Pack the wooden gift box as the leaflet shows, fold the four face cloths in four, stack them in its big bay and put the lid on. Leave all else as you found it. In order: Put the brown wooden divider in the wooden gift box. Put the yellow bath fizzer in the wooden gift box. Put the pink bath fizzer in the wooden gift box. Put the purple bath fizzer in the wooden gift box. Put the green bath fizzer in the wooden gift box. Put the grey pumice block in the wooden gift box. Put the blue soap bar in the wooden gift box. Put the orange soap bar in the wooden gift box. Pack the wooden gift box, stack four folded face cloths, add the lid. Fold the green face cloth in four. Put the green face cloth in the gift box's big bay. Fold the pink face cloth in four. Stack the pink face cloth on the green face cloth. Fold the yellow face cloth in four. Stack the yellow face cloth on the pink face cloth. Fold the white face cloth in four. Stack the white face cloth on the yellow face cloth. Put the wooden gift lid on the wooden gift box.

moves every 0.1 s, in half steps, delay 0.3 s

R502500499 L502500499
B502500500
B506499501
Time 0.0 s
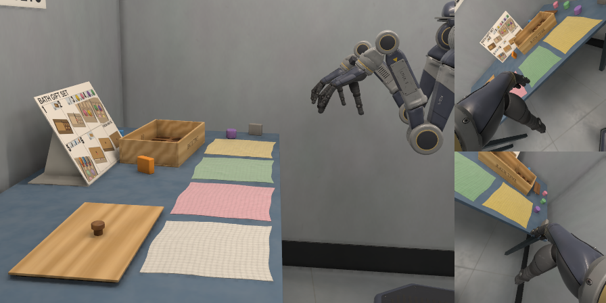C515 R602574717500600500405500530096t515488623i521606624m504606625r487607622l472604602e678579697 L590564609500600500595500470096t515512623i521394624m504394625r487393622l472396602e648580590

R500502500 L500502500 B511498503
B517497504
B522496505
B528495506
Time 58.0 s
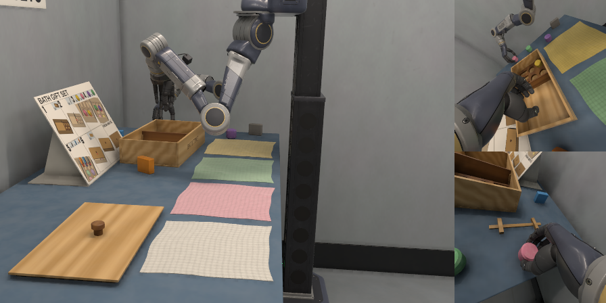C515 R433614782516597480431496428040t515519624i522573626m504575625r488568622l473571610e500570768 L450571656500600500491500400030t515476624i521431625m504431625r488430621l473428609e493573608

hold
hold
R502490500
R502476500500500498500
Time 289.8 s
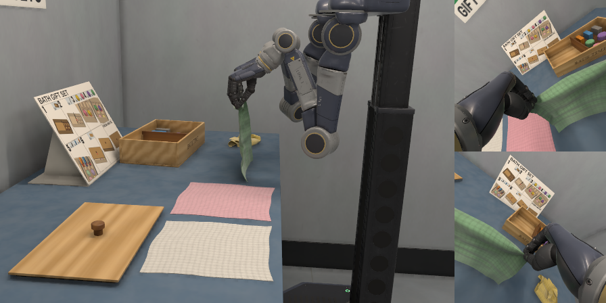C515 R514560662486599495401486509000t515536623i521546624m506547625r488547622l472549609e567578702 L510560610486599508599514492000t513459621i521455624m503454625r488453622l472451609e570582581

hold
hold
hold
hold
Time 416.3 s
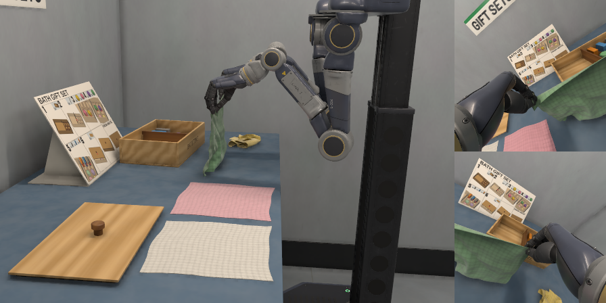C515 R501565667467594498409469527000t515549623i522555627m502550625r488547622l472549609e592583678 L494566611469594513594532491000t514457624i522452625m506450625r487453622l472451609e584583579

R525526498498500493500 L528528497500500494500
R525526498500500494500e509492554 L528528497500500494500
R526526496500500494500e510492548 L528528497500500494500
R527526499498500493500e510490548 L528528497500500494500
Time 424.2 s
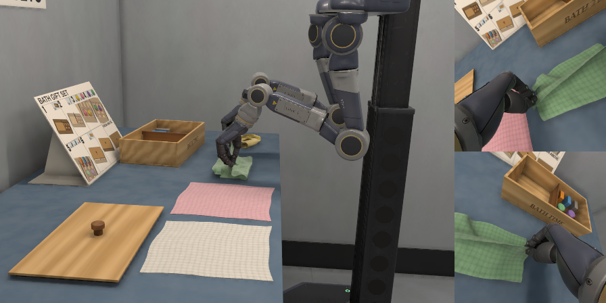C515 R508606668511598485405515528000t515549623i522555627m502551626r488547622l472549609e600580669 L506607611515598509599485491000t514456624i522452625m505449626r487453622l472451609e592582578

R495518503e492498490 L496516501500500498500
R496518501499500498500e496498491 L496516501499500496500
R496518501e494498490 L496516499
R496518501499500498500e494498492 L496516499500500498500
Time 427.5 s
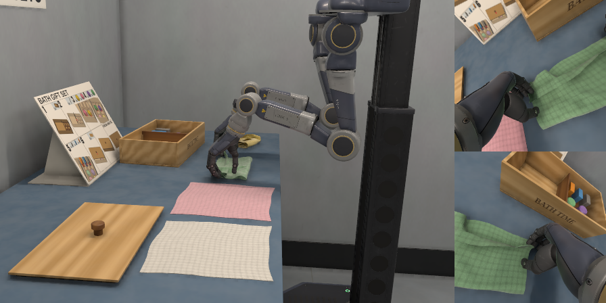C515 R503615669516597483406521528033t515523624i521570625m504570626r487571622l472573609e595580664 L502615611522597508597479491033t515477625i521430625m504429625r487429622l473428609e587583579

R498500500 L498500500
R498500500 L498500501
R498498501 L498498501
R498496501501500502500 L496494501501500502500
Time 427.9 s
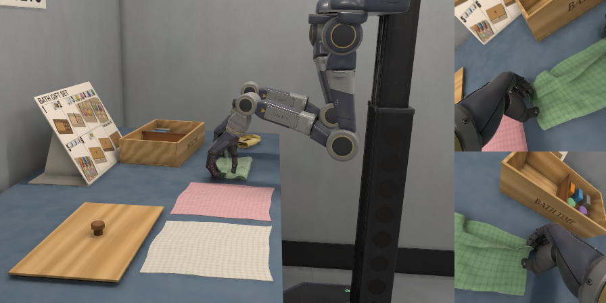C515 R503615669516597483406521528032t515523624i521570625m504570626r487571622l472573609e594580664 L502615611521597508597479491032t515477625i521430625m504429625r487429622l473428609e586583579

R496492501501500504500 L494488500501500504500
R496484501502500507500 L492482500500500508500
R494480500502500509500 L491478502501500511500
R494478500502500509500 L491476502502500509500
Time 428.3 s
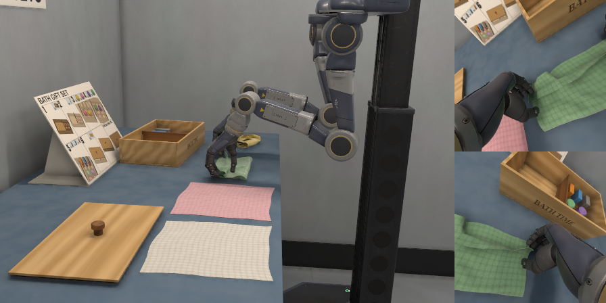C515 R502614669516597483406520528032t515523624i521570625m504570626r487571622l472573609e593580663 L501614612521597508598480491032t515477625i521430625m504429625r487429622l473428609e585583579

R494478500502500509500t500499500i500502500m500502500r500502500l501502500 L492478500500504508500t500502500i500498500m500498500r500498500l500498500
R496480501502500507500 L490482499500512508500
R497482503504502507500l500502500 L492484498502520507500
R501486504502502507500t500499500 L495486497502528507500l500499500
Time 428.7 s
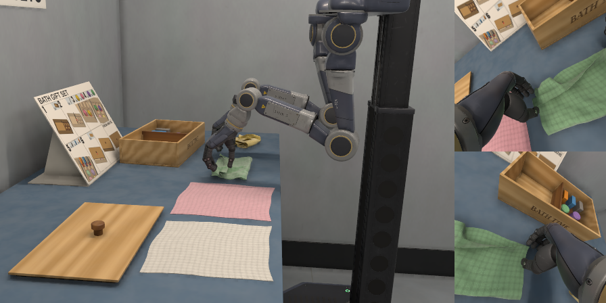C515 R500610669510598485405514528032t515523624i521570625m504570626r487571622l472573609e594580664 L498609612515598509599486491032t515477625i521430625m504430625r487429622l473428609e585583579

R503488505503500505500 L495488495500532506500
R503488505503500505500 L495488497500532506500
R503488505503502505500 L495488497500534506500
R502488507503502505500 L495488495500534506500
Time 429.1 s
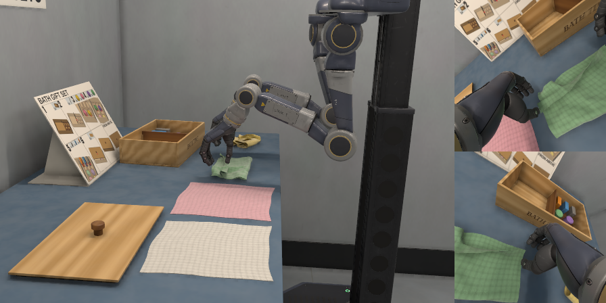C515 R499606669505599487405508529035t515522624i521572625m504572626r487573622l472575609e595580664 L496606611511599508597492476036t515479625i521428625m504428625r487427622l473426609e584583579

R504488507503502505500 L495488495500534506500
R505488505503500505500 L497488497500534506500
R503488505503500505500 L497490497501532504500
R503490505503502505500 L497494497501532502500
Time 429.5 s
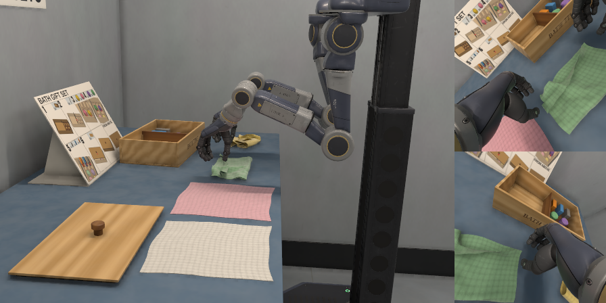C515 R499603671501599489405504530035t515522624i521572625m504572626r487573622l472575609e596580665 L495603610507600506588496453036t515479625i521428625m504428625r487427622l473425609e581583580

R502490507503502505500 L497498497500534502500
R503488505503500505500 L497502497500534500500
R505488505503500505500 L496502499500534500500
R505488505503502505500 L496500499500534500500
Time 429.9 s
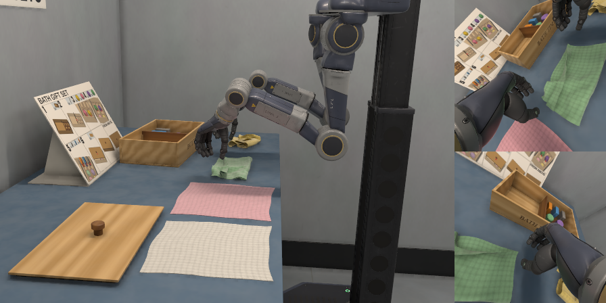C515 R500600672497600491405500531035t515522624i521572625m504572626r487573622l472575609e598580666 L494600610505600505573500432036t515479625i521428625m504428625r487427622l473425609e576583580

R502488507503502505500 L498500500500534500500
R502488507 L498500500502534500500
R505488505503502505500 L498502500502534500500
R505488505503502505500 L498502500500534502500
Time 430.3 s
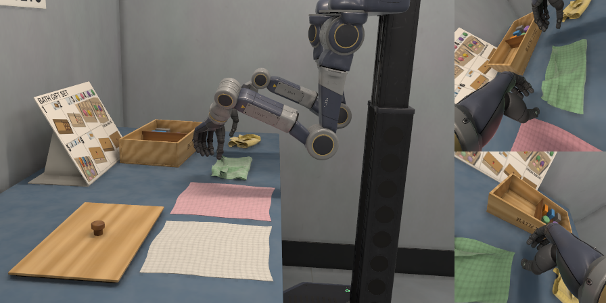C515 R500597673493600493405496532035t515521624i521572625m504572626r487573622l472575609e600579665 L493600609506600503552500415036t515479625i521428625m504428625r487427622l473425609e569582580

R503488505503500505500e503502511 L498500500500534502500
R502488507503500505500e504504517 L496500499500532500500
R502490507503502505500e506502510 L496502499500532500500
R505490505503502505500 L498502500500534500500
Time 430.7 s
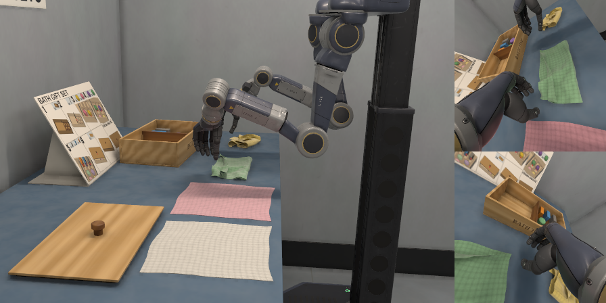C515 R500594675489599496406491533036t515521624i521572625m504572626r487573622l472575609e601579666 L492600609505600502525501403036t515479625i521428625m504428625r487427622l473425609e560580579

R505490505 L498500500500530500500
R503492503501500502500 L500500500500522500500
R501494502501500502500 L500500500500514500500
hold
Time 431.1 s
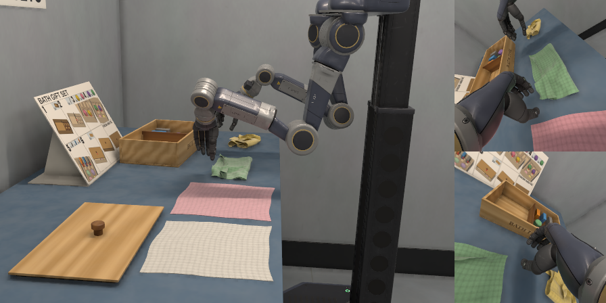C515 R501591676486599498406488533036t515521624i521572625m504572626r487573622l472575609e602579666 L491600609506600501503501400036t515479625i521428625m504428625r487427622l473425609e554579578

hold
hold
hold
hold
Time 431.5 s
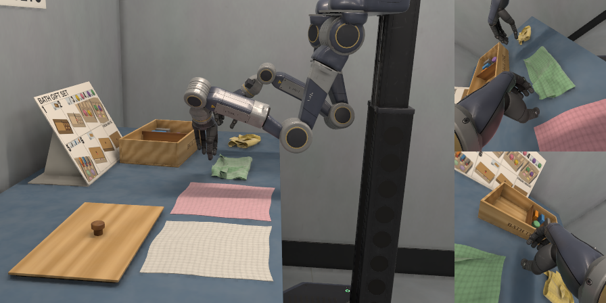C515 R501590677485599498407486533036t515521624i521572625m504572626r487573622l472575609e602579666 L490600608506600500491501400036t515479625i521428625m504428625r487427622l473425609e551577578

hold
R498500501501500502500
R493496502504500507500
R489492501508500510500
R484488500509500515500e506502510
R476482498510500519500e506502516
R472474497512498524500e506502516
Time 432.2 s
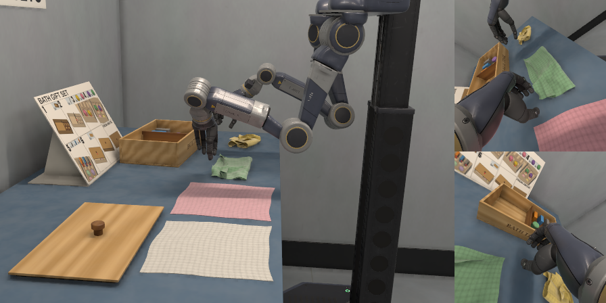C515 R500589677482598500407483533036t515521624i521572625m504572626r487573622l472575609e603579666 L490600608506600500491501400036t515479625i521428625m504428625r487427622l473425609e551578578

R469466492513494530500e509502515 L502502500
R465460483514492535500e510502517
R464452472515488537500e507502520
R465444458516482541500e507502522
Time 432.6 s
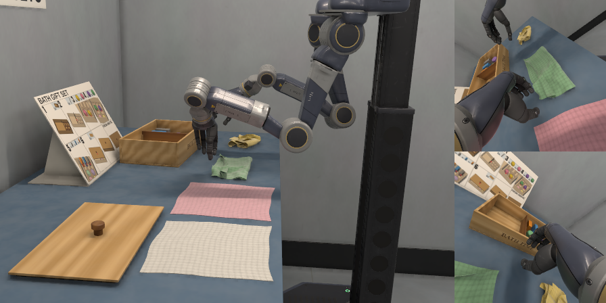C515 R494585677469595507410468530036t515521624i521572625m504572626r487573622l472575609e604580669 L490600608506600500491501400036t515479625i521428625m504428625r487427622l473425609e551577578

R470442449515478545500e510502519
R476448448512478542500e510500511
R481462452510480540500e512496503
R486478449510476535500
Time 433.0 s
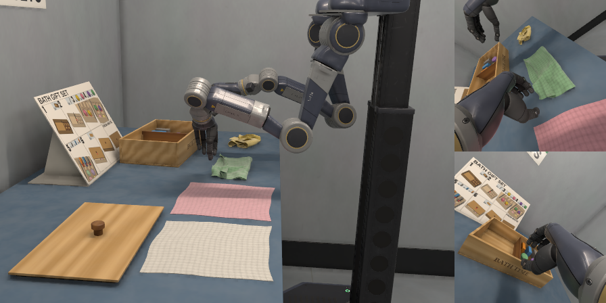C515 R485574671443581513421441517036t515521624i521572625m504572626r487573622l472575609e605580674 L490600609506600500491501400036t515479625i521428625m504428625r487427622l473425609e551578578

R494496436511468530500
R505512423511462523500e515496489
R517530407511454513500e514496495
R523538409507448506500e507496496
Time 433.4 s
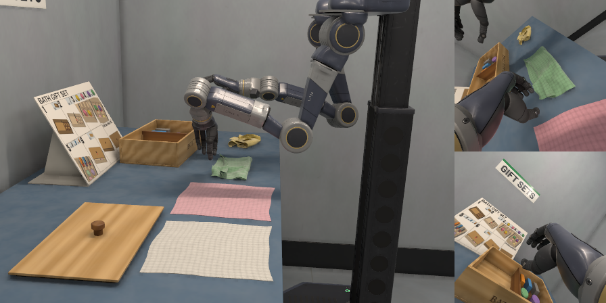C515 R479564659420559507441420499036t515521624i521572625m504572626r487573622l472575609e607580675 L490600609506600500491501400036t515479625i521428625m504428625r487427622l473425609e551577578

R516522438497450505500e492502498
R504492478484456504500e472510505
R494462515478460505500e458512512
R499456529481460503500e453512521
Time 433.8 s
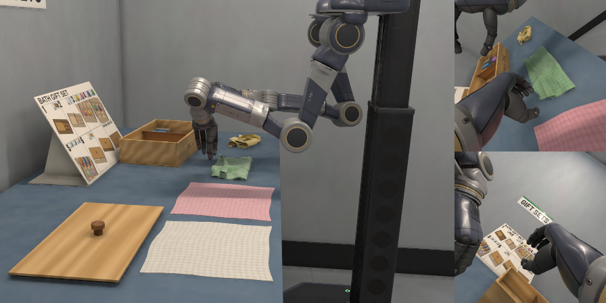C515 R482568640415549483455414475036t515521624i521572625m504572626r487573622l472575609e610579673 L490600608506600500491501400036t515479625i521428625m504428625r487427622l473425609e551577578

R519468513491454502500e457512530
R542494482511448497500e461510538
R561524456531442493500
R574548453544442489500
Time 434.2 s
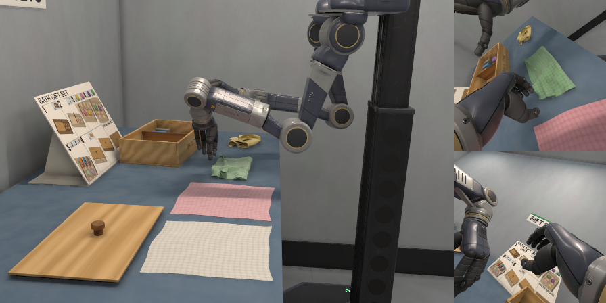C515 R482563638424543451466410473036t515521624i521572625m504572626r487573622l472575609e602581676 L490600608506600500491501400036t515479625i521428625m504428625r487427622l473425609e551577578

R576564470550448482500
R570572491553454478500
R563572512553462478500
R557566529552470476500
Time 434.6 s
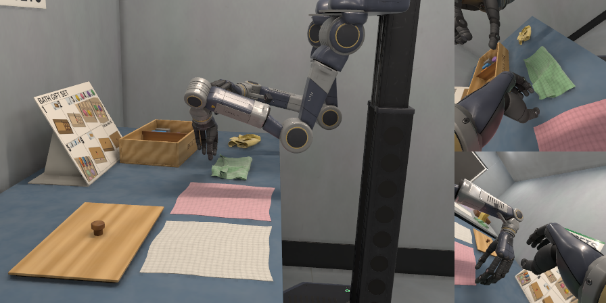C515 R495567631452558434478420445036t515521624i521572625m504572626r487573622l472575609e595583684 L490600608506600500491501400036t515479625i521428625m504428625r487427622l473425609e551577578

R550558540550478476500e466496543
R540550545547484479500e469494540
R533540550542488480500
R527532546537492483500
